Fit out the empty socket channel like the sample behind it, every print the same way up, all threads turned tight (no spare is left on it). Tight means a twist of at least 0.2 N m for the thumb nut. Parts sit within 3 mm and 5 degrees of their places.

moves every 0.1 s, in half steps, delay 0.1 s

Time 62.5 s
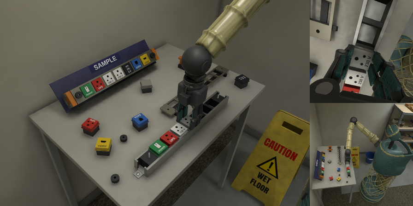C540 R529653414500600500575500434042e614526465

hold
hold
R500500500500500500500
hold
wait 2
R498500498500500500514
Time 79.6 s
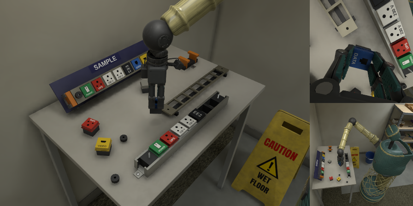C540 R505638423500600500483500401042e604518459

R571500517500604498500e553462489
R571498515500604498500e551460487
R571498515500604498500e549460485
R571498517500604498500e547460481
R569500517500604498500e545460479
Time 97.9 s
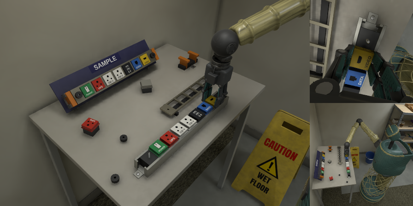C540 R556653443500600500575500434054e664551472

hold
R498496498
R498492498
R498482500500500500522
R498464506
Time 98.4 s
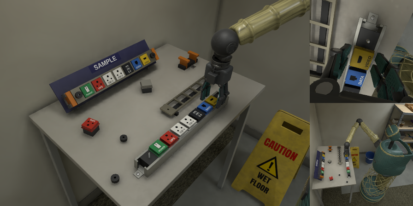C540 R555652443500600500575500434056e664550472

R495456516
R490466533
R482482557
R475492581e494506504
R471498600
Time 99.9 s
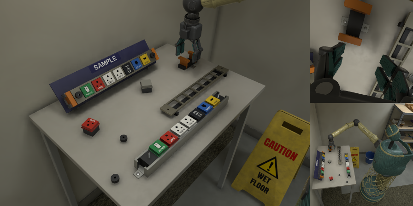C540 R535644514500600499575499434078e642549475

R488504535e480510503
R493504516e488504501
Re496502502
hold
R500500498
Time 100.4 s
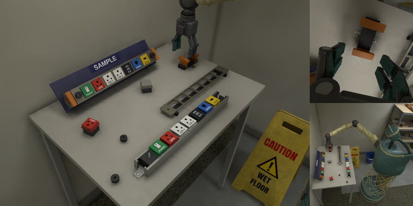C540 R533645521500600500575500434078e639551475

hold
hold
hold
R500502498
R500510498
R502520496
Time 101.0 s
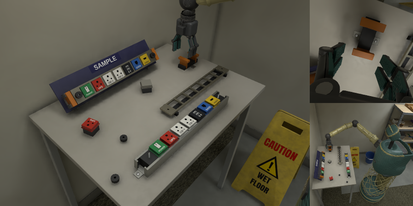C540 R533646521500600500575500434078e639551475

R502528496
R502530496
R502524496
R500516496
R500508498
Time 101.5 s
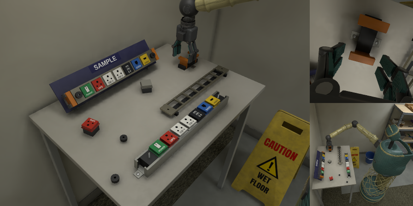C540 R534653520500600500575500434078e638553476

hold
hold
R500498498500500500468
hold
hold
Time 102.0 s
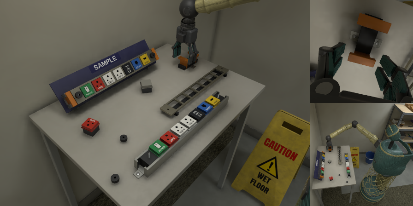C540 R534654520500600500575500434072e638553476

hold
hold
hold
R500492498
R500484498
R498464498
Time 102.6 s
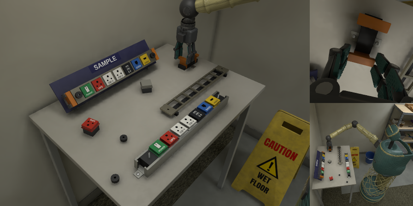C540 R534652520500600500575500434057e639552476

R498444496e510486497
R497434490
R495440480
R489456461
R482474439
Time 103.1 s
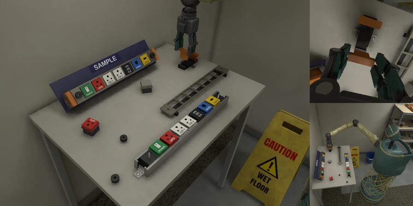C540 R533639517499600500575501434057e642547474

R475488416e498486496
R473496398e494490498
R469498388e488482495
R466498382e478478495
R466498380e472480494
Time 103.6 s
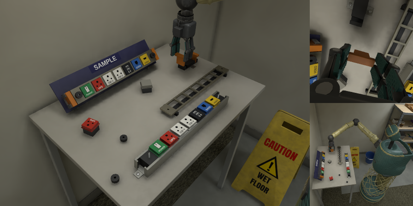C540 R526637492500600501575501434057e639542473

R466498380e466480494
R468500380e460476491
R468500380e454478491
R466500380e447476488
R466500380e441478488
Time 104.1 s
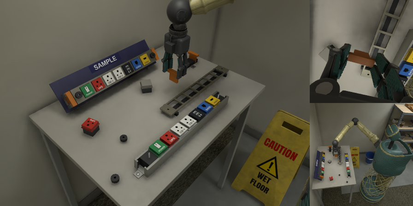C540 R517637460499600501575501434057e628535470

R466498380e437480486
R468498380500500498500e431478481
R468500380e425476477
R466498380498500500500e423476475
R466498382e420476471
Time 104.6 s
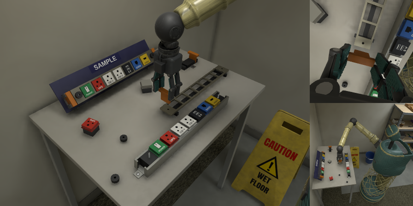C540 R508637427500600501575500434057e608528465

R466500382e416478466
R466500380e412480460
R466500382e413482456
R468500384e415484454
R469500388e417488452
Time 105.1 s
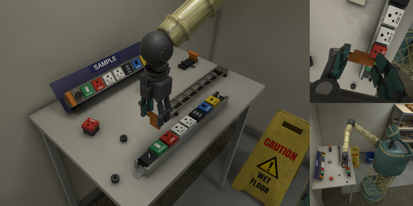C540 R499637395500600501575500434057e585522453

R472500402e425490453
R475504418e437494458
R482514441e450504469
R489524461e463510482
R495524482e477512490
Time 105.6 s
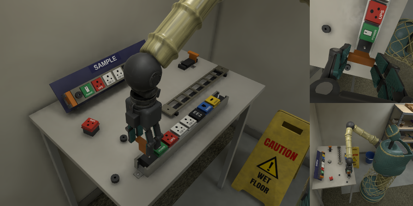C540 R492639373500600500575500434057e568521443

R498518494e488510497
R500510498e496506500
R500502500e498502500
hold
hold
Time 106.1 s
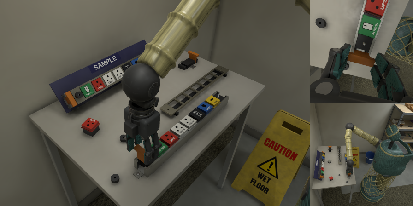C540 R492642371500600500575500434057e567523443

R500500500
hold
R500502500
R500506500
R500508502
R500508502
R500506500
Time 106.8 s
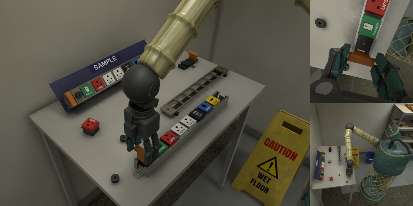C540 R492644371500600500575500434057e566523443

R500508498
R500510498
R500512500
R500510500
R500514500
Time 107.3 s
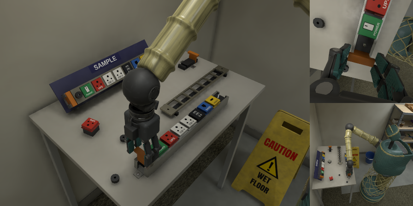C540 R492646371500600500575500434057e565524443

R500514500
R500516500e494512502
R500518500e492514501
R500518500e492510499
R500518500e492508497
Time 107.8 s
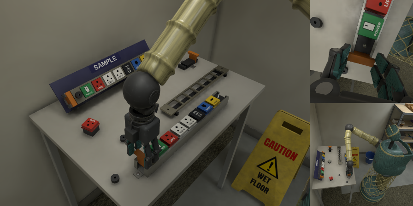C540 R492649371500600500575500434057e564526443

R500518500e492508497
R500518502e494506500
R500518502e492508499
R500518500e490510497
R500518500e490510497
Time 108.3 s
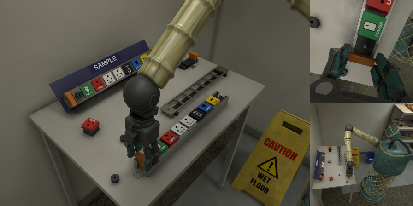C540 R492652371500600500575500434057e563527443

R500518500e492510497
R500518502e492510499
R500518502e492510499
R500518500e490512497
R500520500
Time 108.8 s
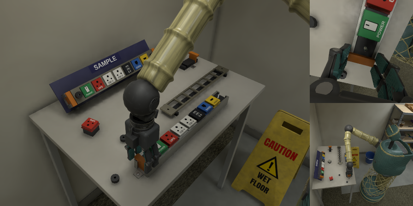C540 R492654371500600500575500434057e562529443

R500522502
R500526502
R498502500
hold
hold
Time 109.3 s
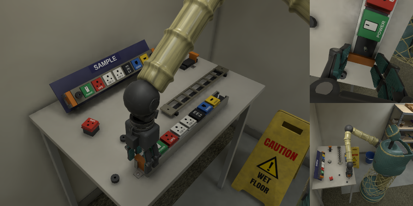C540 R492654371500600500575500434057e562528443

hold
hold
hold
R500500500500500500500
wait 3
R500500500500500500513
hold
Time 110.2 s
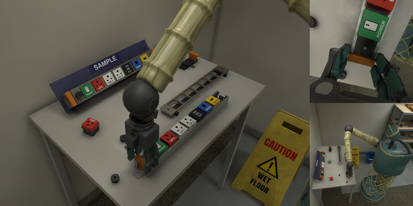C540 R492654371500600500575500434060e562528443

hold
hold
hold
R500494500
R500486500502500500508
R502470502
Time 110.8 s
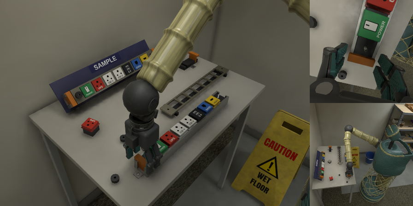C540 R492653371500600500575500434070e562527442

R503456508500500500500
R508458525e539486521
R515474543e546496529
R520488567e558502538
R526496586e567506544
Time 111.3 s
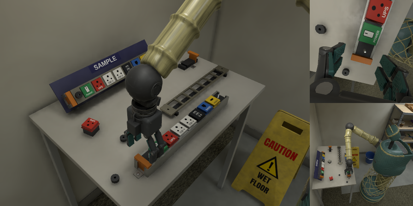C540 R494645378500600500575500434078e573524448

R534498600e581510551
R537500611e589512552
R539502615e591516548
R538500617e593516544
R538500617e592518538
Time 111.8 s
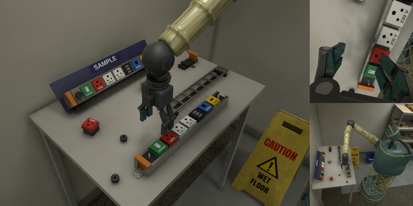C540 R504644407500600500575500434078e598528461

R536498617e588518534
R536500617e584520530
R536500617e583522525
R536502617e577524521
R536500617e573522517
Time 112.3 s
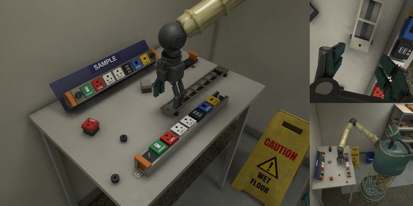C540 R514644439500600500575500434078e621534469

R536498617502500500500e567522514
R536498617e563522512
R536498617e555522510
R536500617e550522507
R534500616e544524507
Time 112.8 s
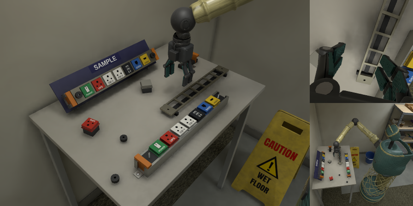C540 R526644475500600500575500434078e638541473

R534498616
R536498617
R536498617e524520504
R534500616e518524505
R534500616
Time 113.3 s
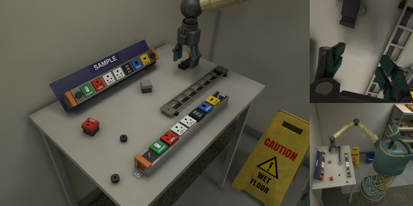C540 R535644503500600500575500434078e646547474

R533498610502500500500
R531498602
R527500584e498518504
R520502565
R511504543502500500500
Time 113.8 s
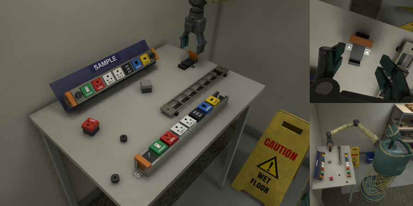C540 R544645530500600500575500434078e645552475

R505504522
hold
R498498500
hold
hold
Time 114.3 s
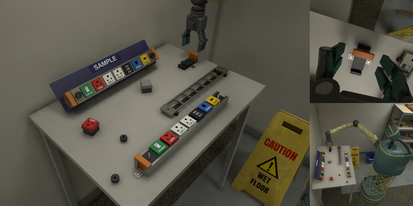C540 R546646535500600500575500434078e644552475

hold
R500500496
R500508496
R502516496
R502524496
R502530494
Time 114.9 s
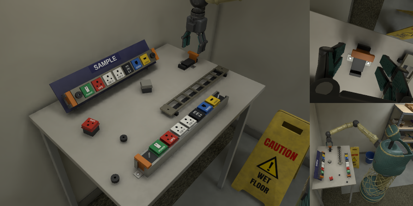C540 R546649535500600500575500434078e644553475

R502526494
R502518496
hold
hold
R500498498500500500468
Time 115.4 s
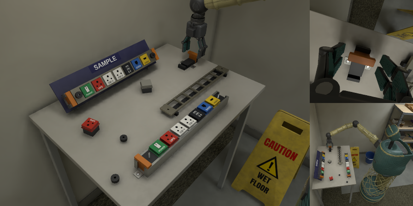C540 R547653534500600500575500434078e644554476

hold
hold
hold
hold
R498498500
hold
